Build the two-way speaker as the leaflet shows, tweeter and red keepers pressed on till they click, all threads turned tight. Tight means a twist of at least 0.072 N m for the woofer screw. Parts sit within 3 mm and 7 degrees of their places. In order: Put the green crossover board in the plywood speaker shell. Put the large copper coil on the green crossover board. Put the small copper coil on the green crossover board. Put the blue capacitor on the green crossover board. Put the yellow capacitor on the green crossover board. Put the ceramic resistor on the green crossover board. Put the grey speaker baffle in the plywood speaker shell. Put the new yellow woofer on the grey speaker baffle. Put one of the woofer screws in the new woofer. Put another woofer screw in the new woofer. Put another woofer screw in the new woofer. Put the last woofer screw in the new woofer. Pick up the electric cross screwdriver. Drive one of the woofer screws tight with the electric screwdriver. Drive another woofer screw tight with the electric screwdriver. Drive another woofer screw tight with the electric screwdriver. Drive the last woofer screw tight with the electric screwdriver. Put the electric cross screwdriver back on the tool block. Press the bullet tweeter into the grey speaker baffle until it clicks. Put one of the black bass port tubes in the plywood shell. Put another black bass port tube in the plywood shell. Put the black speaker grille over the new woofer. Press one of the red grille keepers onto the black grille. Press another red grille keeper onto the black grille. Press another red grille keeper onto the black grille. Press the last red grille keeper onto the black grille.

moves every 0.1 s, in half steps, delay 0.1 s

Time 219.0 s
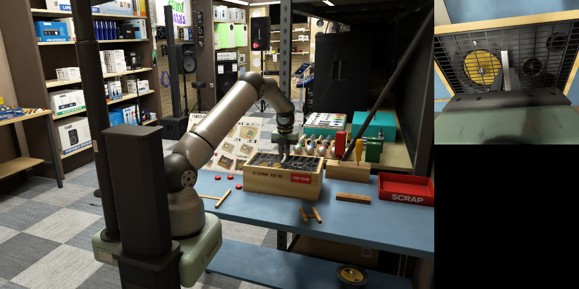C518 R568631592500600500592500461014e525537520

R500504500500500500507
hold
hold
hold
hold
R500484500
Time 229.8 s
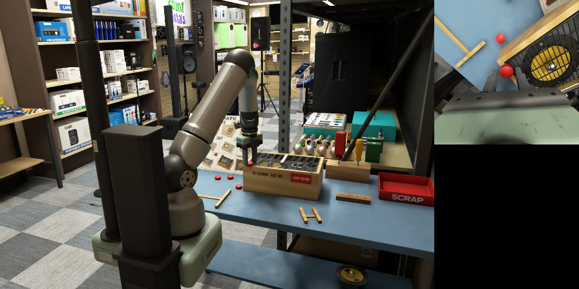C518 R529629582500600500581500559037e514519510

R484462515500494497500
R471464531498488496500e484496510
R456484549495482493500e484512534
R445510561493476489507e479526556
R438534566493474489500
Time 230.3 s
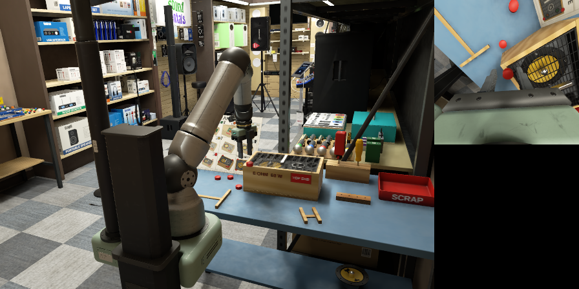C518 R523622588503600498575499566043e511518512

R440548564493476489500
R444558563492476491500
R445564561494476492500
R448566558494476492500
R446564557494478492500
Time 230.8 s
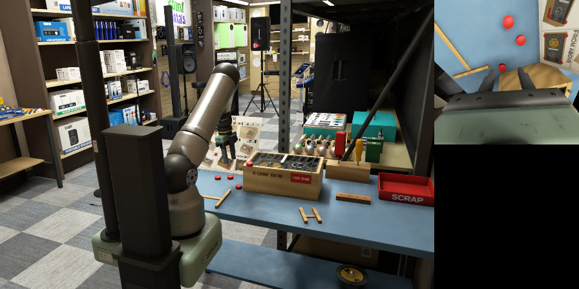C518 R507635606513599493558498582050e504532532

R449562554494480492500
R456556549494482492500
R467542535497486495500
R480528520497492497500
R493512508498496499500
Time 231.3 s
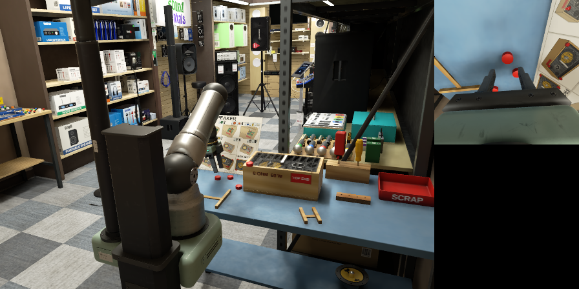C518 R494651619521597490542500591050e493549547

R497504503
hold
hold
R502508501
R502518501
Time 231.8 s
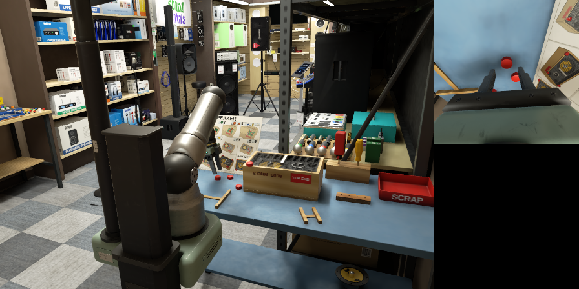C518 R493652620522597490540500591050e492551548

R500530500
R500534500502500501500
R500530500
R500520500
R500508500
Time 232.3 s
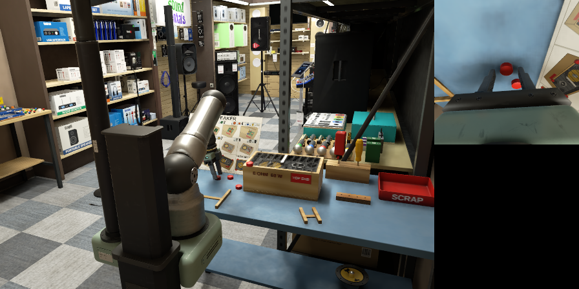C518 R493660620522597490541500591050e493555550

hold
R500500500500500500460
R500500500500500500460
R500500500500500500460
R500500500500500500490
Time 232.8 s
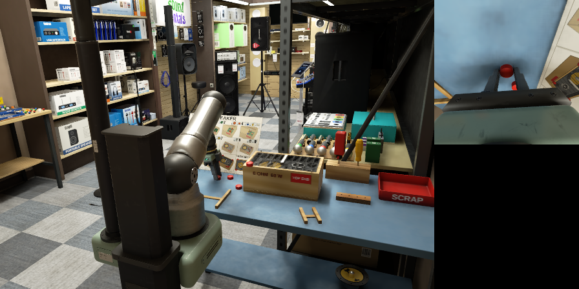C518 R493661620522597490541500591029e493556550

R500500500500500500490
R500500500500500500490
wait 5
R503488500
R507470501500498500500
R523448504500492500500
R541434504500486500500e528468477
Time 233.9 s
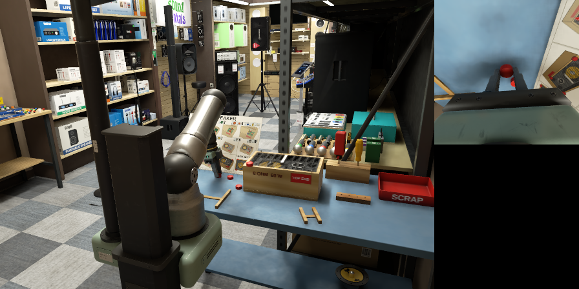C518 R495656621522597491539500592029e493554549

R560428504502478501500
R571428506500472503500
R576428507499472502500
R579432507500472500500
R581432506500470500500
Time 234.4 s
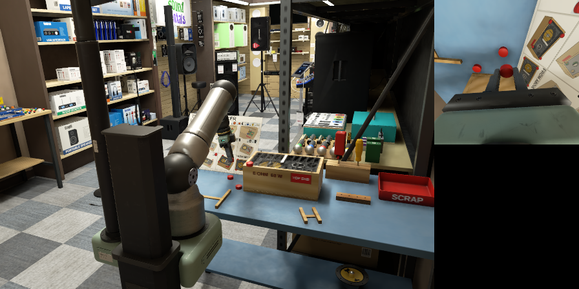C518 R513637622522597496517500599029e502546542

R583434508500470500500
R587444509501468498500
R589456507501466498500
R589472507500468497500
R580486508500470497500
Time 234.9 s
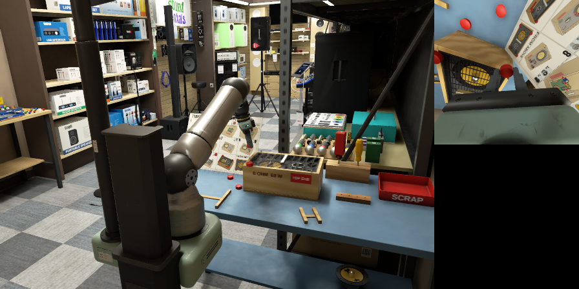C518 R536621624523597503487500599029e511543535

R557496507501478498500
R534502503501488498500
R514502502
R503502500500498500500
hold
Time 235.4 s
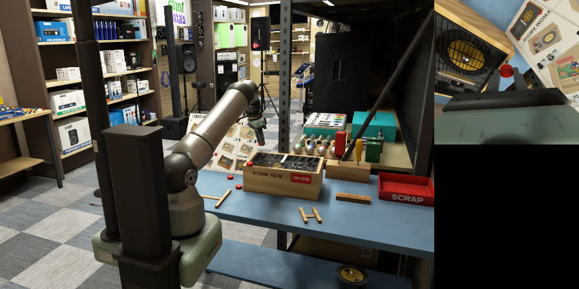C518 R547621626523597507473500596029e516547535

hold
R499510502
R500520503
R500530503
R500536503
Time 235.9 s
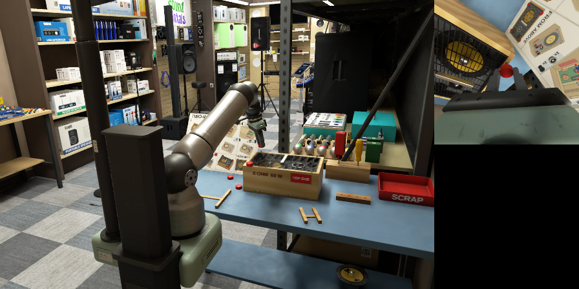C518 R547624626523597507472500596029e516548535

R499532502
R499526502
R500516500
R500514500
hold
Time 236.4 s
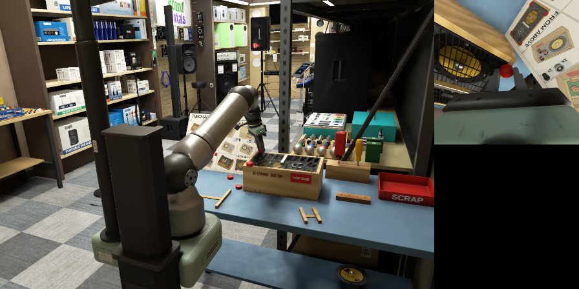C518 R547629626523597507472500596029e517551536

hold
R499510502
R500504500
R500500500
R500496500
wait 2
R499494502500500500510
R499494502500500500508
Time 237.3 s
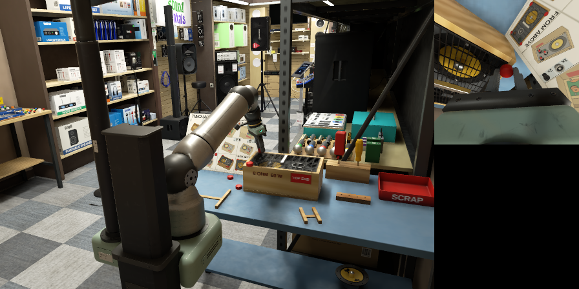C518 R547629626523597507472500596029e517551536

hold
hold
R501502498
hold
hold
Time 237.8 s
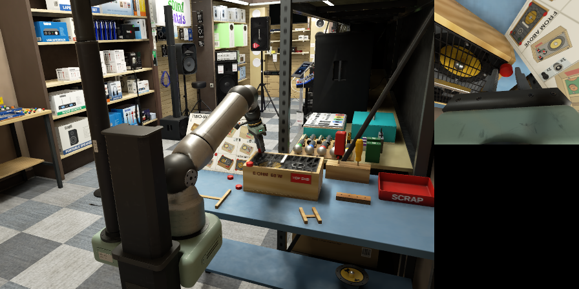C518 R547629626523597507472500596037e517550536

hold
R497486500
R496472499502504501505
R487464500505516504500e499484492
R476464498508530507506
R463478494511546509500
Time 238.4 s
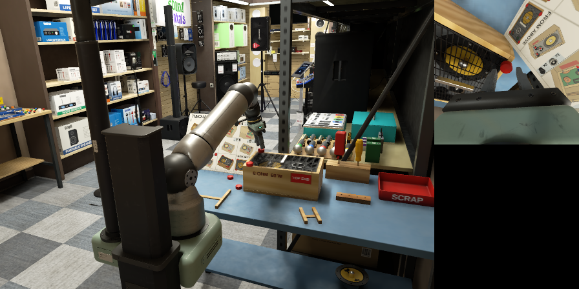C518 R546624626522597507478498597042e516548535

R451496492514558512500
R448510493515566516500
R448518493514568517506
R448528493513566516500
R447540494510566516500
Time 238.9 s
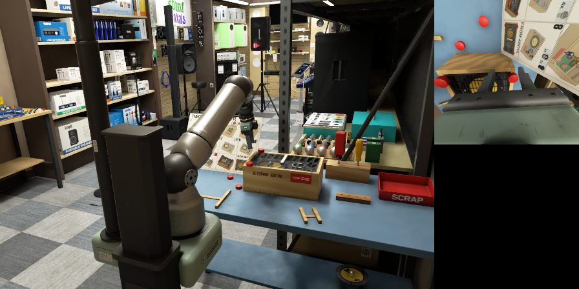C518 R533623624515599509533486594051e513540532

R447554491508568518500
R446564493508568518500
R446568493508568518500e492506509
R448568493507566516500
R451566492504562517500
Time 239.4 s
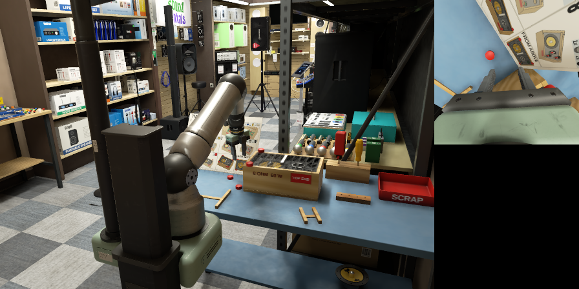C518 R519638622505599512584489554051e510540534

R456560494504556517500
R467546495502540513500
R481528497502524507500
R492514501500512503500
R498504499
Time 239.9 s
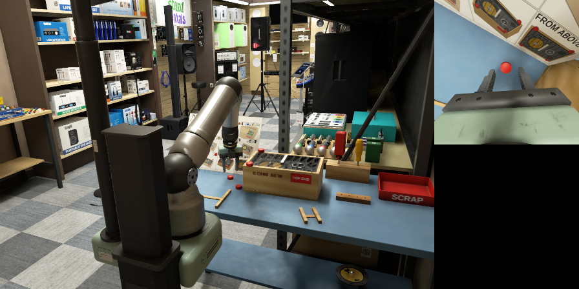C518 R509652621499599514599500512051e506543538

hold
hold
R500508500
R500518500
R500530500
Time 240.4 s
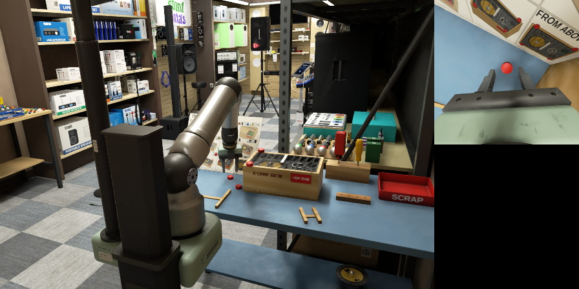C518 R508653620499599514599500510051e506543538

R502534501
R502530501
R500520500
R500508500
hold
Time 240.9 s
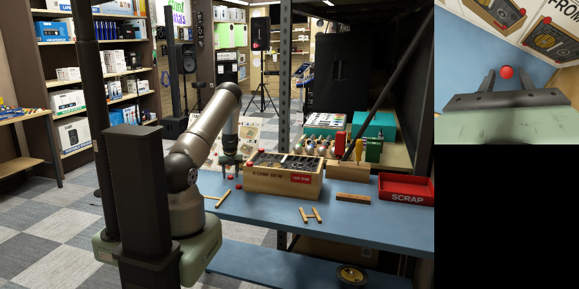C518 R508661621499599513599500510051e507548541

R500500500502500501460
R500500500502500501460
R500500500500500500461
hold
hold
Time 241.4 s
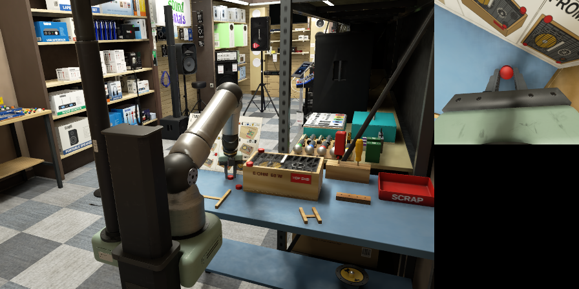C518 R508661621498599514599500510029e507548541

hold
R501486498
R507468495
R517442486500502500500
R528424477500506500500
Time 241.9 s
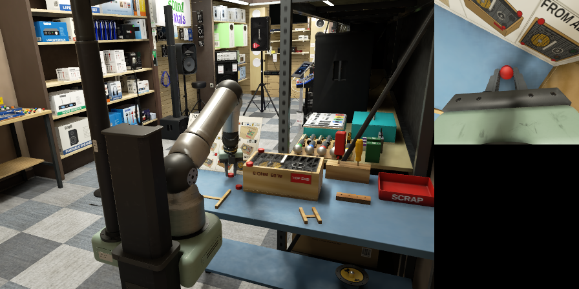C518 R509656620498599514599500510029e507545539

R536412470500508500500
R543410465499508502500
R548412462499508502500
R552422458498510499500
R560440451498512499500e517464449
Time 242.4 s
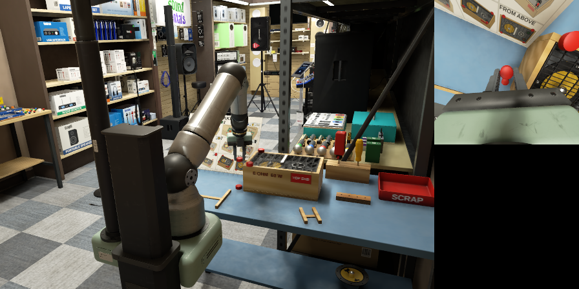C518 R521633611499599514600500503029e509530527

R571460445499512502500
R580476437499514502500
R582486436500516500500
R583490434500516500500
R585490431500516500500
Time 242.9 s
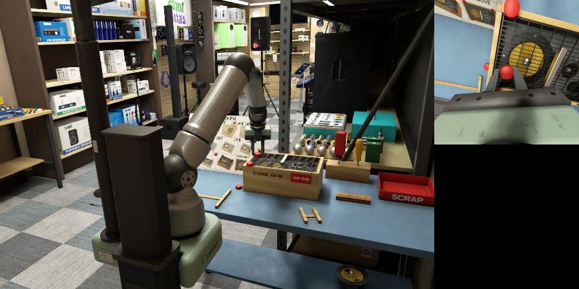C518 R541624595501599514599500489029e515522513

R585492431498516499500
R584492432498516499500
R586494434500516500500
R587494432500516500500
R585494431500518500500
